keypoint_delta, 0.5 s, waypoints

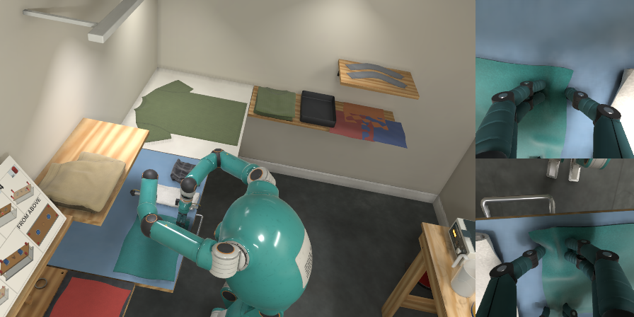R -69 1532 1306, -8 100 -6, -14 -7 -99, 29, tips 0 -23 145, 12 23 147, -12 22 146. L -244 1532 1336, -8 100 -5, 15 7 99, 31, tips 0 25 146, 12 -22 147, -12 -23 147. Base. Camera 2351, 8 64 76, 99 -13 0

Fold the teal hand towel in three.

R501503501496499484501500514t500507500i500492500m500492500 L501504500495499480500500514t500491500i500509500m500510500 B500500500
